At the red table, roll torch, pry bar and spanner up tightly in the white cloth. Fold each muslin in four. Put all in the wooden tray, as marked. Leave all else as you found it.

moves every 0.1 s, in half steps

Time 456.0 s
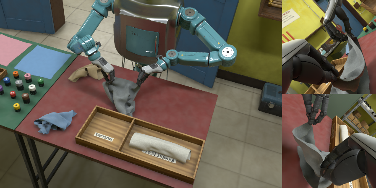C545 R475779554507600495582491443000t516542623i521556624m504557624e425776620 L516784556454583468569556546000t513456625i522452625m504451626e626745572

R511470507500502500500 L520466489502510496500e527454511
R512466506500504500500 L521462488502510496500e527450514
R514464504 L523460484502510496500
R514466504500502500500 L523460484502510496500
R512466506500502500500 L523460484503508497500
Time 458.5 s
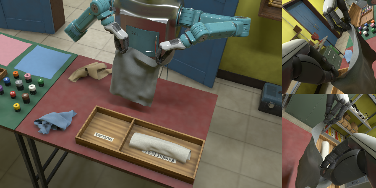C545 R491729553507600494576491436000t516542623i521555624m504557624e430737598 L536731537467594491591534524000t512455625i522453625m504450627e634708582

hold
hold
hold
hold
hold
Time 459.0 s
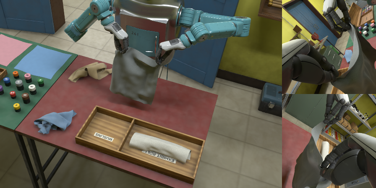C545 R491729553507600494576491436000t516542623i521555624m504557624e430737598 L536731537467594491591534524000t512455625i522453625m504450627e634708582

hold
hold
hold
hold
hold
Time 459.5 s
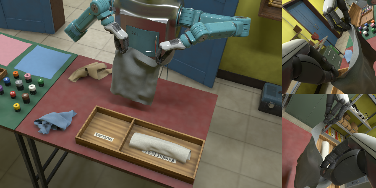C545 R491729553507600494576491436000t516542623i521555624m504557624e430737598 L536731537467594491591534524000t512455625i522453625m504450627e634708582

hold
hold
hold
hold
hold
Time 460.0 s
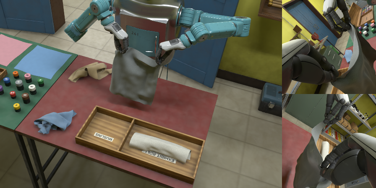C545 R491729553507600494576491436000t516542623i521555624m504557624e430737598 L536731537467594491591534524000t512455625i522453625m504450627e634708582

hold
hold
hold
hold
hold
